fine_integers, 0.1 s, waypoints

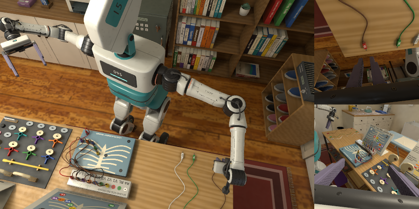R 309 -431 353, 42 79 -44, 88 -47 0, 128. L 188 622 90, -49 -17 -85, 31 -95 1, 20. Base. Camera 639 459 1145, -48 -24 -84, -47 88 2
30916,-43139,35265,-19563,-11751,-12197,12800,18754,62207,8978,28956,4601,-8155,1979,0,0,0

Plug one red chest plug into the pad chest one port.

30947,-43088,35268,-19567,-11753,-12191,12800,18629,62313,8105,28804,4914,-8427,1979,-25,-2,-3
